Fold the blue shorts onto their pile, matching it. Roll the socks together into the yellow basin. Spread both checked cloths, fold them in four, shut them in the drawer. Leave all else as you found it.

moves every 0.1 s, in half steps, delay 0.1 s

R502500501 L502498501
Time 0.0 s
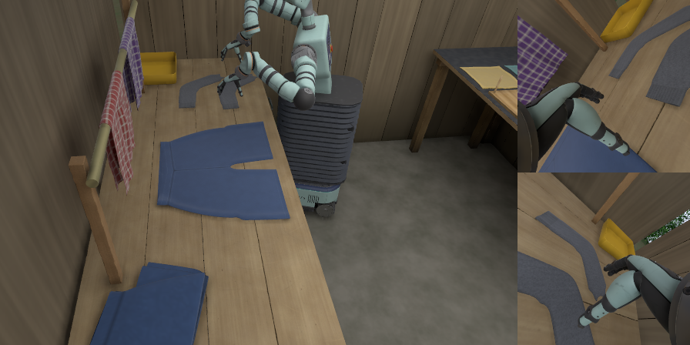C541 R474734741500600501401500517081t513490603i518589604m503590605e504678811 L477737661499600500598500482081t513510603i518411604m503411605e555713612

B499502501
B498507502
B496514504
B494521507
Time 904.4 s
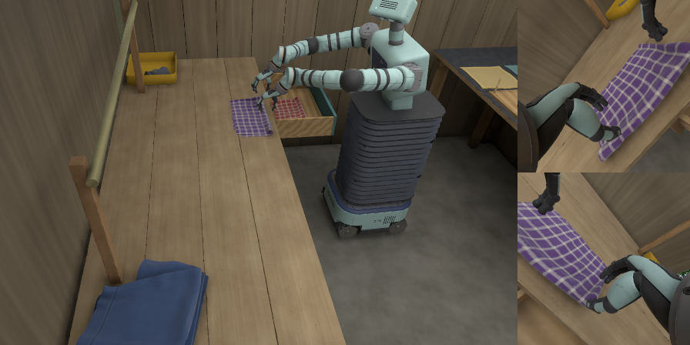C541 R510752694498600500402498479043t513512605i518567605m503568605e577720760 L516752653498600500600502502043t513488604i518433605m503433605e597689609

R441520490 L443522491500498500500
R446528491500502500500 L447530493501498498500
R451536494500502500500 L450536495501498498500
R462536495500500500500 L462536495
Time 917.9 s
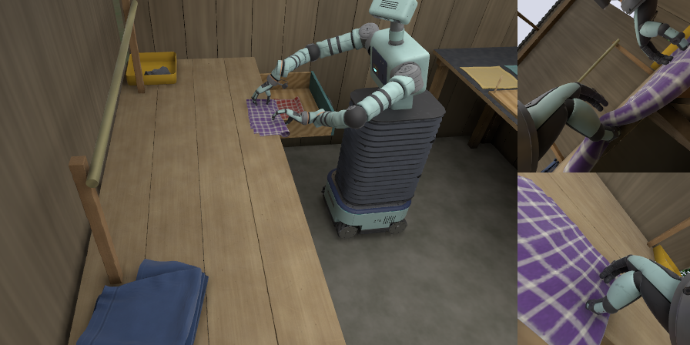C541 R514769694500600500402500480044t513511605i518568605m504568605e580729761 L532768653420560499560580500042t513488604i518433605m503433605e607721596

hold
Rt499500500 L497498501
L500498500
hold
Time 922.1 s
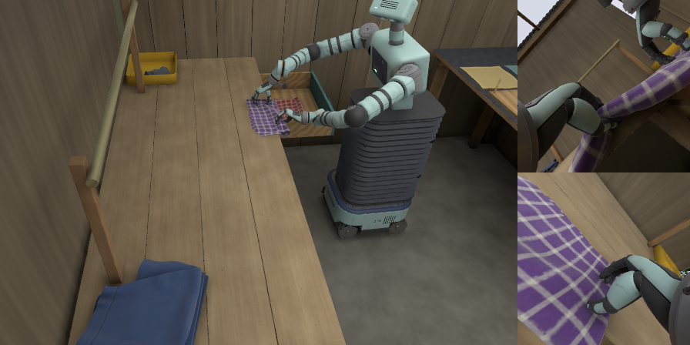C541 R514769694500600500402499480044t513511605i518567606m503568605e580729761 L532767653420560499560580501000t514476604i518463604m504463605e607722595

Rt501500500
hold
Ri501501499
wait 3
R502494501t500494500i499505500m500507500
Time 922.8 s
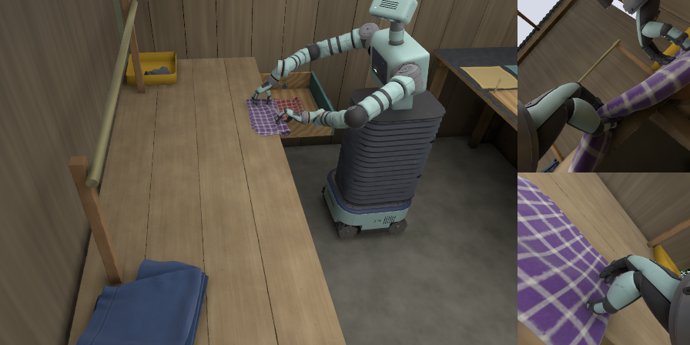C541 R514769694500600500402500480044t513511605i518568605m503567605e580729761 L532767653420560499560580501000t514476604i518463604m504463605e607722595

R504480502t500487500i499511501m501514500
R506466501501500503500t500483499i499515500m501519499
R512460502498500508500t500485499i500511501m500515500
R522462505497498514500t500491499i500506500m499507500
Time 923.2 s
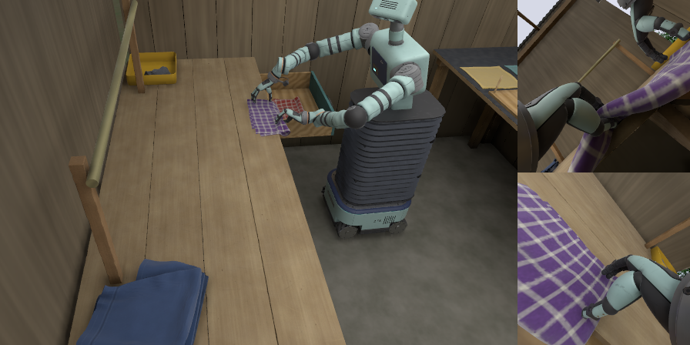C541 R515763695497600499402497480077t513494604i518583605m504586605e579728763 L532767653420560499560580501000t514476604i518463604m504462605e607722595

R535470508496498520500i500504500
R544478511495498525500i500503499
R551484512495498525500e516514545
R552494510495500522500
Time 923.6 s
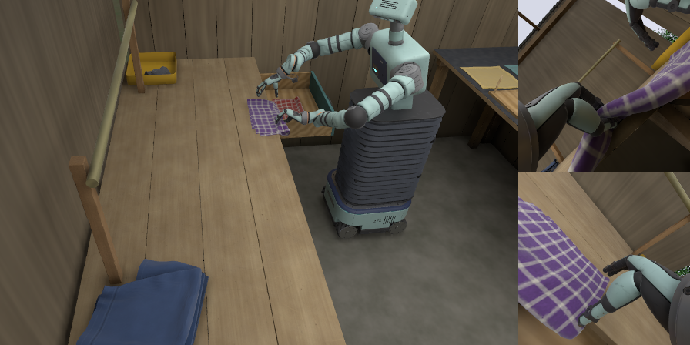C541 R524757697480598496405479479081t513491604i518585606m503588605e583730773 L532767653420560499560580501000t514476604i518463604m504462605e608722595

R549502511495500522500
R549508511495500525500
R550514509495500525500
R548518508496500523500
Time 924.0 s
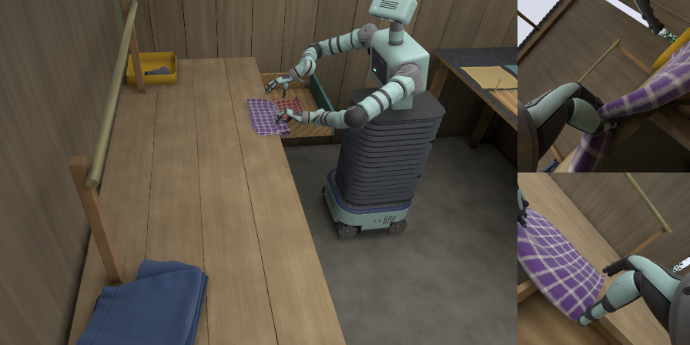C541 R534758699462592492410461480081t513491604i518585606m503588605e589737779 L532767653420560499560580501000t514476604i518463604m504462605e607722595

R544522508495500522500
R534522505494500524500
R523522504495500525500e523522513
R514526503495500525500e520518509
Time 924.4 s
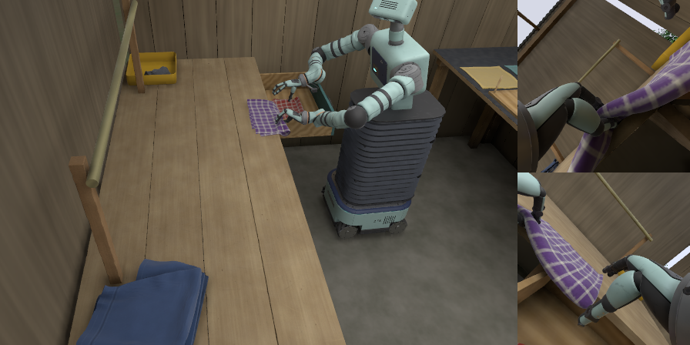C541 R541763700446583488419445482081t513491604i518584606m503588605e595744783 L532767653420560499560580501000t514476604i518463604m504462605e607722595

R509530500494500524500e519520506
R507532499494500524500
R504534500496500523500
R504528500497500519500
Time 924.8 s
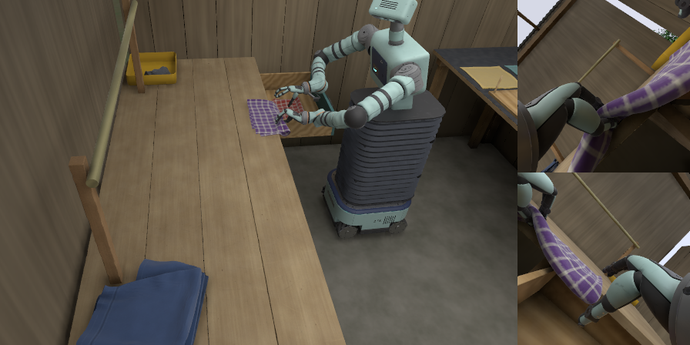C541 R541769700432572485430430485081t513491604i518584606m503588605e599749784 L532767653420560499560580501000t514475604i518463604m504462605e607722595

R504520500497500514500
R503510499
hold
hold
